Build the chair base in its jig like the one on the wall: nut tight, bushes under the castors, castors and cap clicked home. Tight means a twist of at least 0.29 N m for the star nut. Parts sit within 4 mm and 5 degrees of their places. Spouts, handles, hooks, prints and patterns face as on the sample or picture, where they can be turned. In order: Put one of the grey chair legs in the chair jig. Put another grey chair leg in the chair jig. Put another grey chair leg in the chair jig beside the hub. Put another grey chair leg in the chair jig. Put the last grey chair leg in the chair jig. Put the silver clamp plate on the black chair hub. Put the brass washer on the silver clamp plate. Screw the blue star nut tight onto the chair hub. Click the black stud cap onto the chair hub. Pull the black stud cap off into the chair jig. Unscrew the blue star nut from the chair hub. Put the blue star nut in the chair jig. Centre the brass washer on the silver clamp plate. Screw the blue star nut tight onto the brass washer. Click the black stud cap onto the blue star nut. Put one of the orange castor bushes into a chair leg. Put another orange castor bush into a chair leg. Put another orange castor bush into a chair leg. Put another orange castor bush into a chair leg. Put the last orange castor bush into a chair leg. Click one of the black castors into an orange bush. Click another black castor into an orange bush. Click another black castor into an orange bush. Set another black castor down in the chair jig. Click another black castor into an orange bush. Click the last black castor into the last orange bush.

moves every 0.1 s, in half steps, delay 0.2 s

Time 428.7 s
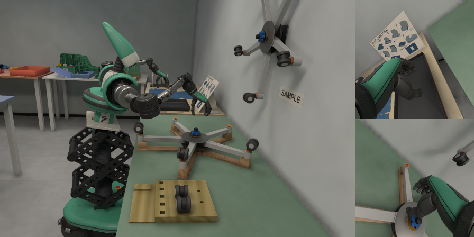C518 R537600582502600500599498512055t515512625i521582626m504582625r487582622l472584610e472572509 L474598749500600499403499476054t515488624i521419625m504418626r488418621l473416610e367565741

R479500385498538499500
R479498385497538497500
R481498385497540497500e423496479
R479500387497540497500e429500485
R479500387497540497500
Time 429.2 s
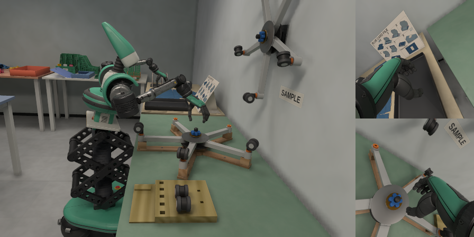C518 R532599555504600497598496482055t515512625i521582626m504582625r487582622l472584610e450570499 L474598749500600499403499476054t515488624i521419625m504418626r488418621l473416610e367565741

R481498387497540497500
R479500387495540497500
R480500389495540497500
R480500389497540497500e454498501
R482498389497540497500e463502501
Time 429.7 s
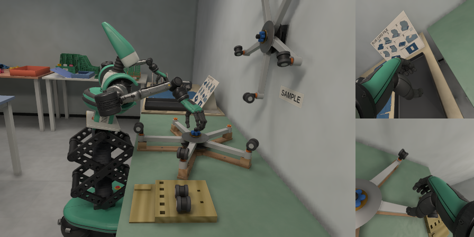C518 R525599524505600493584492446055t515512625i521582626m504581625r487582622l472584610e432569496 L474598749500600499403499476054t515488624i521419625m504418626r488418621l473416610e367564741

R481498387497540497500e467502501
R481498387497540497500
R479500387497540497500
R479498387495538497500
R479500387495538497500
